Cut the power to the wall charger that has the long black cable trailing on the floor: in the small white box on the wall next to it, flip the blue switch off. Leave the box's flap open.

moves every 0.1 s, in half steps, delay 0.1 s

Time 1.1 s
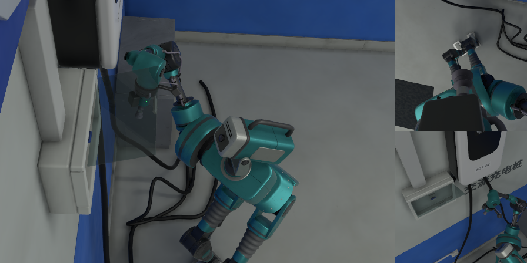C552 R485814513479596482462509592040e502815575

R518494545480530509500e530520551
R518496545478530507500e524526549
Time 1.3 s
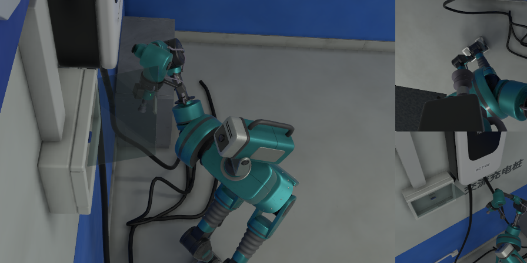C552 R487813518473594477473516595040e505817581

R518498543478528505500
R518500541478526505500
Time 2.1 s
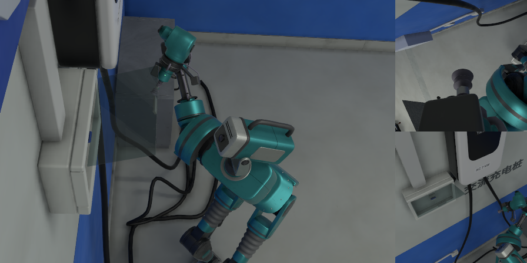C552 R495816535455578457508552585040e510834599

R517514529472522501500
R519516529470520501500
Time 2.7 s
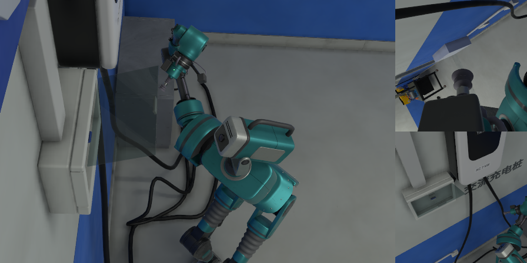C552 R501821544444560443525578558040e509851607

R515520515468514496500
R516522511466512496500
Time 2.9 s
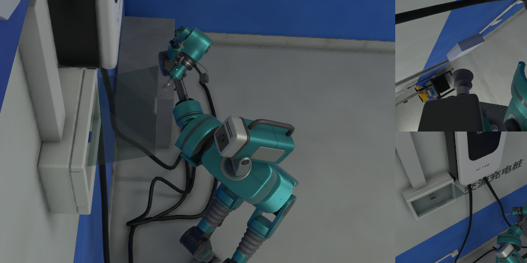C552 R503824545442553438528584546040e507857608

R516522509466510496500
R516522507466510496500e478544499
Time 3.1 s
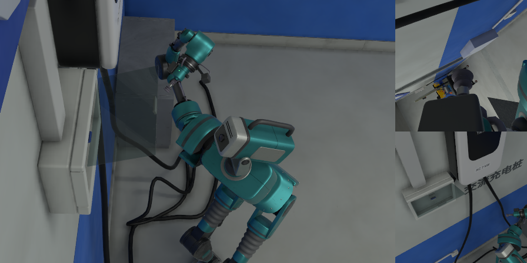C552 R504826546440545434531589533040e504862607

R516522503464508494500
R516520501464506494500
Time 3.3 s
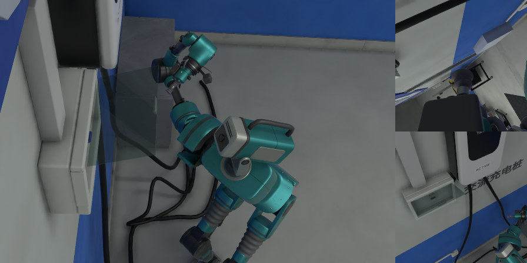C552 R507829547438535429534593516040e501867607

R514520499468504496500
R514518497472502497500e475528489
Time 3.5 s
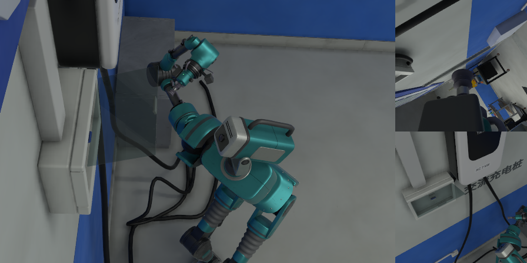C552 R508831546438527426535594504040e497870605

R510512496478502497500e490522496
R508508496484500499500e500516498
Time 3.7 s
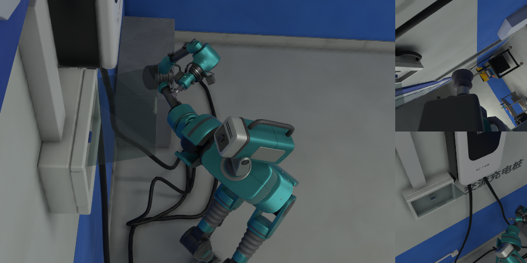C552 R509832546437521425536593497040e495873604

R504504496492500500500
hold
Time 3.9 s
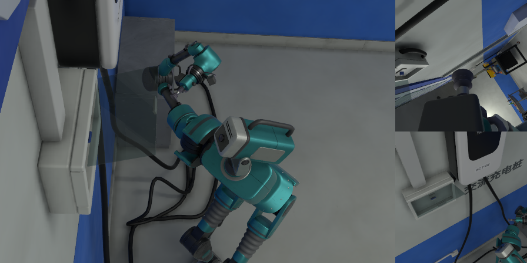C552 R509833546438520424536593495040e496874604

hold
hold
R502492502e486484493
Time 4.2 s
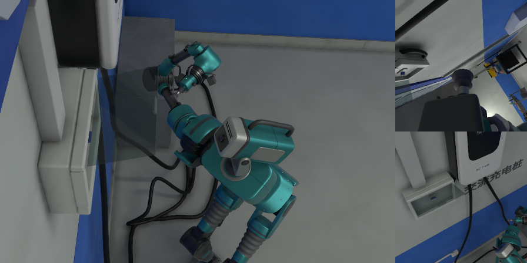C552 R509833546438520424536593495040e496874604

R504478504498500500500e477462487
R502464502e475448487
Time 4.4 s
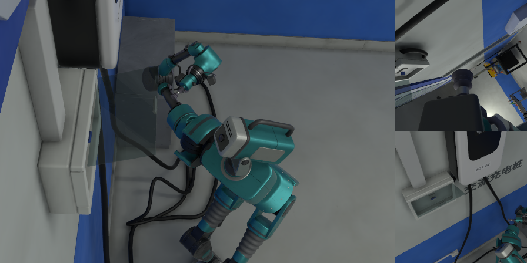C552 R510831546438519424536593495040e493870603

R502452500500500502500e482440491
R502442502e500442502
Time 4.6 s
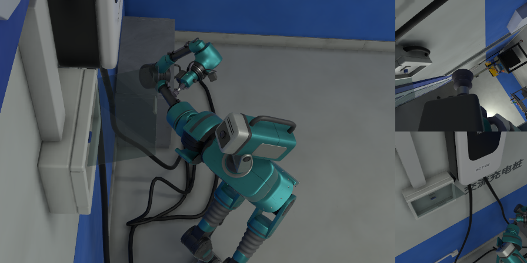C552 R510825546437519424535594494040e491864602

R502452502e500452502
R502466502498500500500e492462498
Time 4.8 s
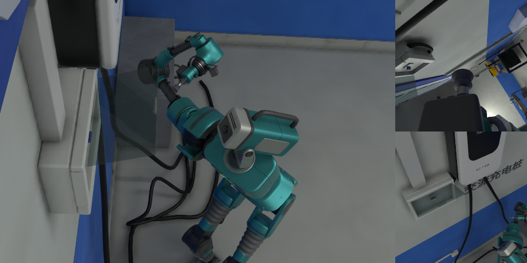C552 R510820547437519424535594494040e492858603

R500468500e488460495
R502460502e486448493
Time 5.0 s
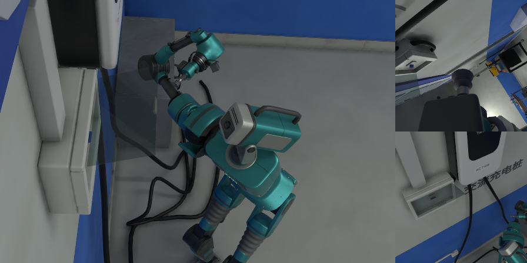C552 R510816547437518424535594493040e491854602

R502458500e484444491
R500460500e486448491
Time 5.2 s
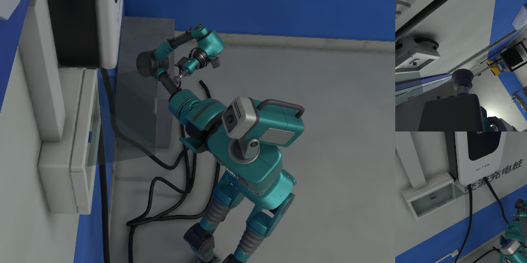C552 R511812547437518424535594493040e489848602

R500464500e483450487
R500466498e479448483
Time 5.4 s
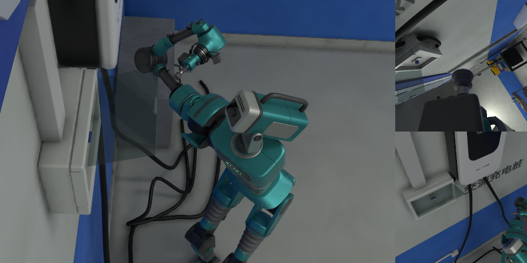C552 R511807547437518424535594493040e488842600

R496472496502500500500e467444470
R492484494502500498500e468456464
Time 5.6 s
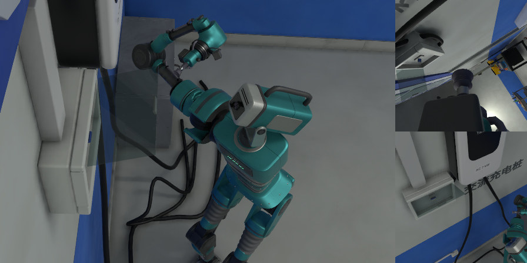C552 R511804547437518424535594493040e484836598

R492496492502500498500e483482481
R496502496502500498500
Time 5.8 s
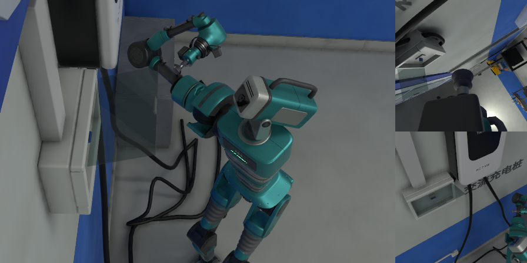C552 R509803545438519424536593495040e482833594

hold
hold
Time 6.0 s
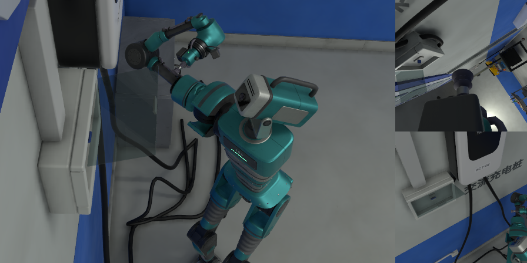C552 R509803546438520424536593495040e482834595

hold
R489490487500494504500
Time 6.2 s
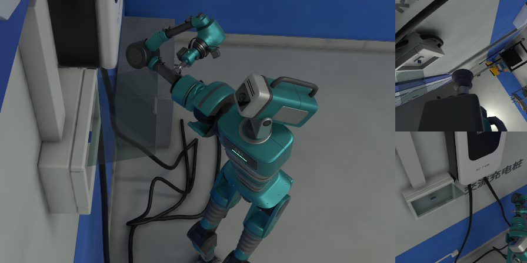C552 R509803546438520424536593495040e482834595

R473480471502488508500
R454472450508486510500e466504452
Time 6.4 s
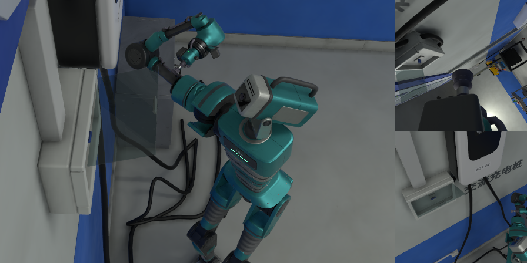C552 R508801544440519422534594496040e478834590

R445468437509490512500
R453470440509496514500
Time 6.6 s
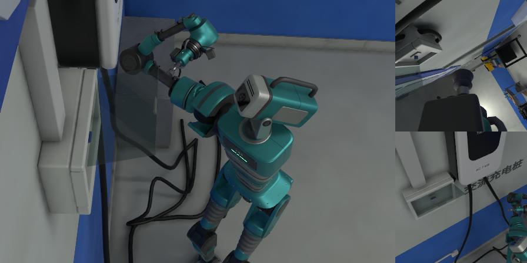C552 R502798537443520420531595501040e475834586

R462474446511502513500e506484508
R472480459512508511500e509472512
